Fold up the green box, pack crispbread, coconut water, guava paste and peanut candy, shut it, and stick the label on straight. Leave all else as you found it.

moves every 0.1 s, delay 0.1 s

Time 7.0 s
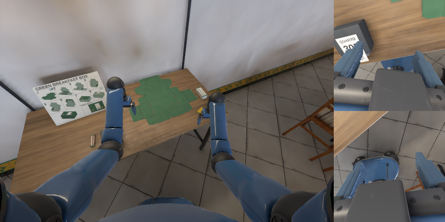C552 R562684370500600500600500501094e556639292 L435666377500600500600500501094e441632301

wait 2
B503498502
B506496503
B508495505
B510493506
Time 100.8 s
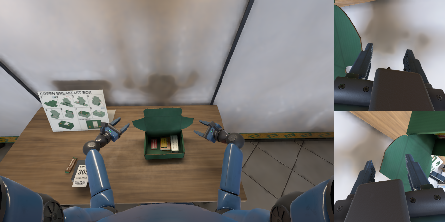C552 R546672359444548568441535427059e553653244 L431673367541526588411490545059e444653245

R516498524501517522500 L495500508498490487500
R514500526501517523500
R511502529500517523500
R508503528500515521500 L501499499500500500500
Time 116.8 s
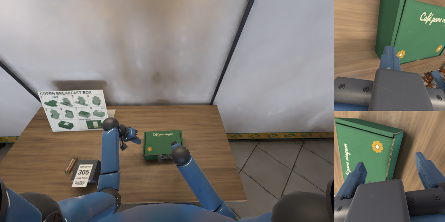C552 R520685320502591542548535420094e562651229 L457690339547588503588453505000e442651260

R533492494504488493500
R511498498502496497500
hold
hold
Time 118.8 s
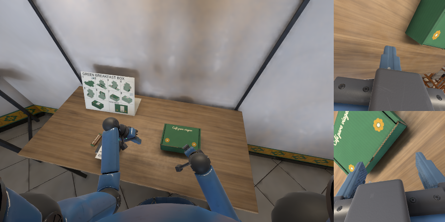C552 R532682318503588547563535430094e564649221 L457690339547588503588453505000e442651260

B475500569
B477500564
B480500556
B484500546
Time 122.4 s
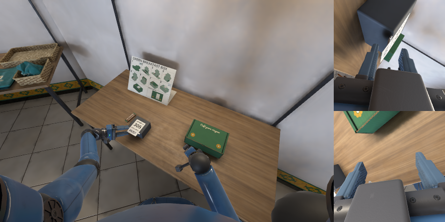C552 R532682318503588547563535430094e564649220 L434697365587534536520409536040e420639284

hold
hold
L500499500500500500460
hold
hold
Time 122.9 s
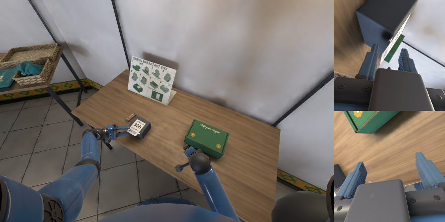C552 R532682318503588547563535430094e564649220 L434697365587534536520409536040e420639284

hold
hold
hold
hold
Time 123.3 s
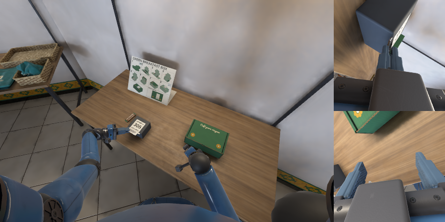C552 R532682318503588547563535430094e564649221 L434697365587533536520409535000e420639284

hold
hold
hold
R520500512497497499460 L500494499
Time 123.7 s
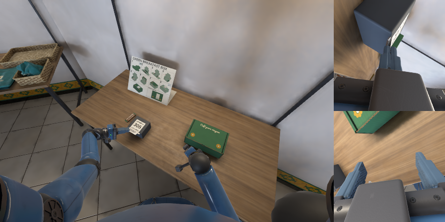C552 R532682318503588547563535430094e564649221 L434697365587533536520408535000e420639284

R541501525493493497460 L500486500499499502500
R550501529492492497460 L501479502
R551500530492492497460 L503474503500500500500
R552500530492492496460 L512476501501501499500
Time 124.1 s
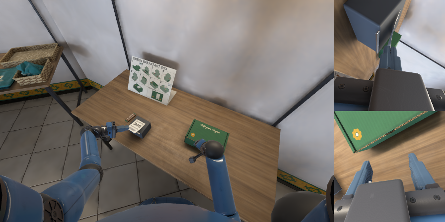C552 R552683330502593537572525435056e553652232 L435688366587534536521409536000e423642279

R552501530492492496471 L524481498502502498500
R552501530491492496500 L540488495504504498500
R552500530491492496500 L553495491505505498500
R551499529492492496500 L559498490506505497500
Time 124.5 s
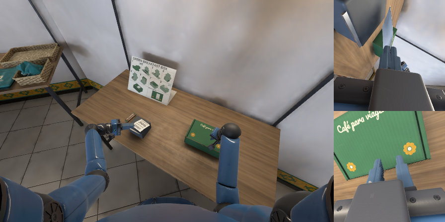C552 R575683344503597525581513442027e555652255 L452683364589531533521407530000e431647273

R551500529492492496500 L560499491506504497500
R551500530492492496500 L559498491506503498500
R549499528492492496500 L558498491506502498500
R532499518495495497500 L558498491505502497500
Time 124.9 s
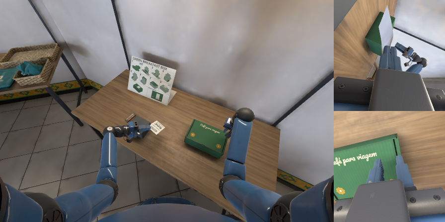C552 R597684357505599514588502452027e565646277 L478682360592525531519404521000e440650265

R511499506 L559498491504502497500
L558498491503501497500
L557499490502501496500
R499499500 L558499490501500496500
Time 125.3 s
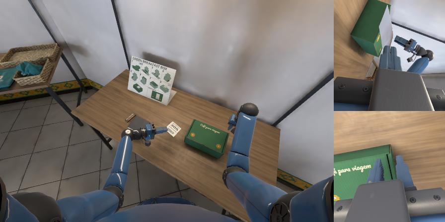C552 R600683358506599513588500453027e567645279 L505681357593519530515402516000e446651261

L559501491500500497500
L558502491499499498500
L558502492498497498500
L558503491499496498500
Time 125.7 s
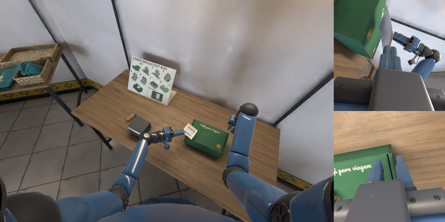C552 R600684358507599513588500453027e567645279 L531682352594516532511402517000e451651261

L557504491499494499500
L557504492500492501500
L554505492502490503500
L534503495501493502500
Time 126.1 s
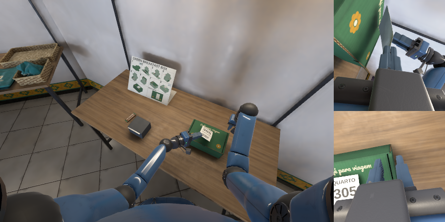C552 R600683358507599513588500453027e567645279 L556683349589516542510402518000e459650262

L512501498500497501500
L501500501
hold
hold
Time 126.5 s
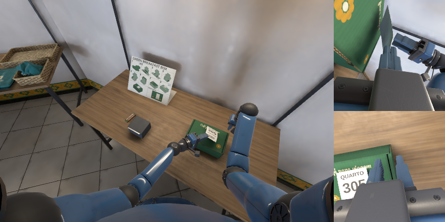C552 R600683358507599513588500453027e567645279 L559684348588517544510402518000e460649262

hold
hold
L500500501
hold
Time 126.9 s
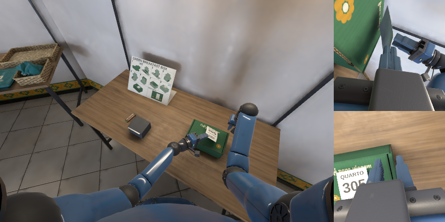C552 R600683358506599513588500453027e567645279 L559684349588517544510402518000e460649263

hold
hold
L499508498
L499516497
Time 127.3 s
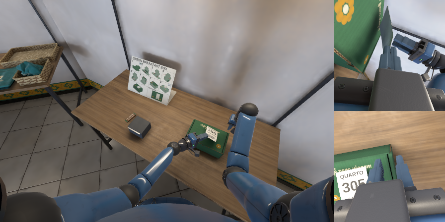C552 R600683358507599513588500453027e567645279 L559685348588517544510402518000e460649263

L499519496501500499500
L498518496
L498512498
hold
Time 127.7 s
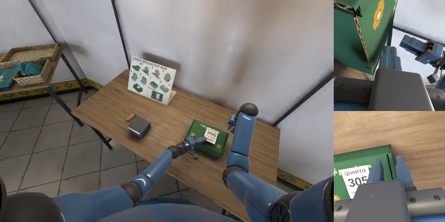C552 R600683358507599513588500453027e567645279 L558692347588516545509402517000e462649264

hold
hold
hold
hold
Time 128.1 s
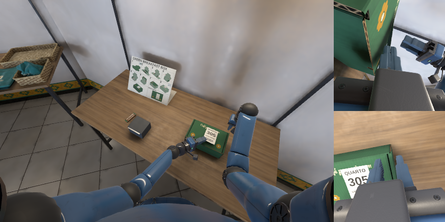C552 R600683358507599513588500453027e567645279 L558692347588516545509402517000e462649264

L500500499
hold
L500499499
hold
hold
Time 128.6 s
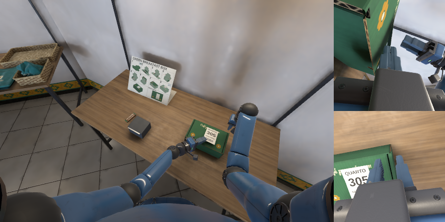C552 R600683358507599513588500453027e567645279 L558692347588516545509402517000e461649264

R483505507
R466510514500499500500
R460512516 L499500500
R461512516
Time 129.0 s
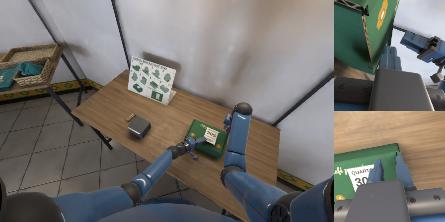C552 R590686362507599513589500454027e563645280 L558692347588516545509402517000e461649264

R466512514
R474512511
R485512506
R494511502
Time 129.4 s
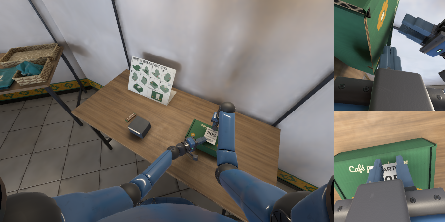C552 R577692368507599512589500454027e559644282 L558692347588516545509402517000e462649264

R499511500
R500511499
R500507499
R500504499499499500500 L499500499500500500516
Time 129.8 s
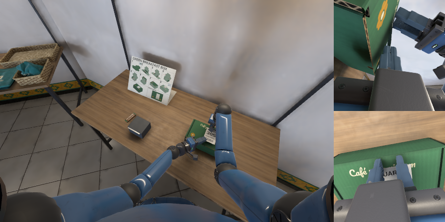C552 R576696368506599513589500454027e559644282 L558692347588516545509402517000e462649264

hold
R501505500500500500500
hold
hold
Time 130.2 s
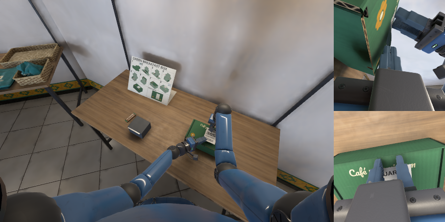C552 R576696368506599512589500454027e559644283 L558692347588516545509402517002e462649264

hold
L499500500
L493499497
L487499495
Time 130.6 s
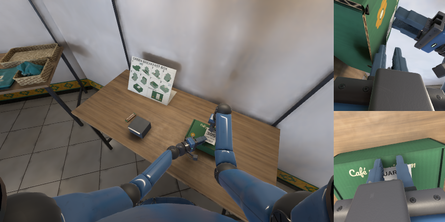C552 R576696369506599512589500454027e559644283 L558692347588516545509402517016e460649263

R500504499 L483501498
L482503502
L489507504
R500504498 L495511503
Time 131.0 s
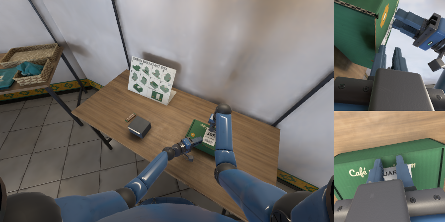C552 R576696368507599513589500454027e559644283 L550693346588516545509402517016e457650260

R496504492 L498509502
R493505485
R491505483
R490505481
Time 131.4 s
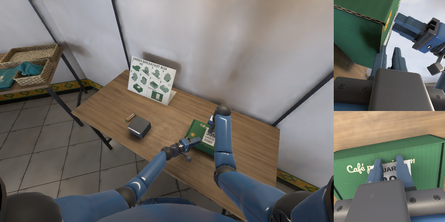C552 R574696365507599513589500454027e558646278 L550693346589514544508402516014e457650262

R489505480
R489504481
R490504480
R490504481
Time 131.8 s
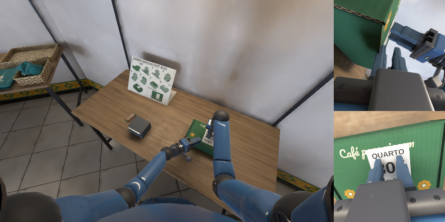C552 R570696357507599513589500454027e556649270 L550693346588514544508402516014e457650262

R490504482
R490504481
R490504481
R491504483
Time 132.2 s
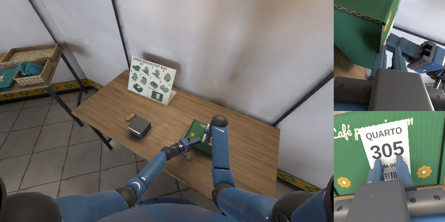C552 R566697349507599513589500454027e554651262 L550693346588514544508402516014e457650261

R494503489
R497503495
hold
hold
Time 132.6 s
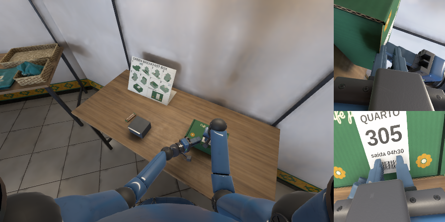C552 R565697346507599513589500454027e554652260 L550693346588514545508402516014e457650261

R500489499 L499494502
R502476497499500500524 L496481501498500501536
R507470489 L486471500
R512470478 L474470498
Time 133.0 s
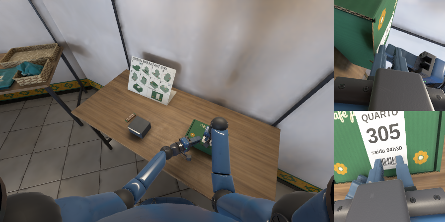C552 R565690343507599512589500454027e554652258 L548688346588516544509402518016e453651256

R516472471 L467472496
R518473468 L465473496
R518476469 L465473497
R513485481500500500500 L467476499
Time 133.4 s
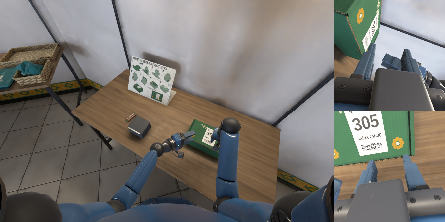C552 R572678331506599513589500454051e554652252 L533675345588516544509402518050e447653247

R505495493 L480486500
R501500499
hold
L501499500
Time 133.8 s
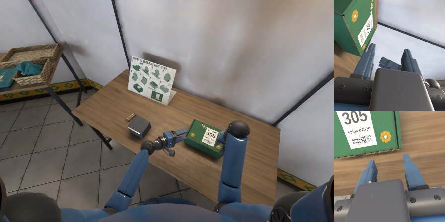C552 R575675327506599513589500454051e554653250 L526670344588516544509402518050e445653244

hold
hold
hold
hold
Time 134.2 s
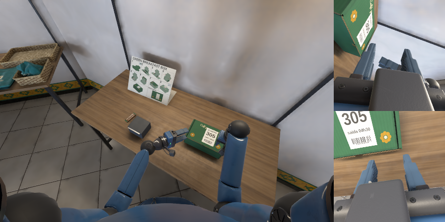C552 R575675328506599512589500454051e554653251 L526670344588516544509402518050e445653244

R499500500
hold
L500500500
hold
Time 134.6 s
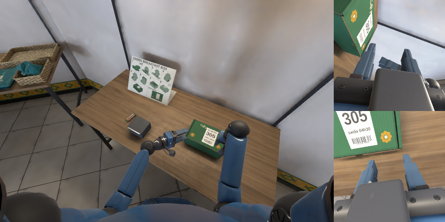C552 R574675327506599512589500454051e554653250 L526670344588516544509402518050e445653244

hold
hold
hold
hold
